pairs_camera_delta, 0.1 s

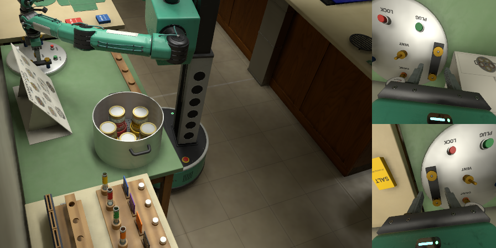R -863 -506 2153, -12 69 71, 40 69 -60, 56. L -774 -357 2014, -12 69 71, 41 68 -60, 56. Base. Camera 1392, 12 -69 -71

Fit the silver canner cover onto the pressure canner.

R: position x=+0 y=+0 z=+0 rotation rx=+0.0 ry=+0.0 rz=+0.0 | L: position x=+0 y=+4 z=+3 rotation rx=+0.0 ry=+0.2 rz=+0.3 | base forward=+0 left=+0 turn_left=+0.0
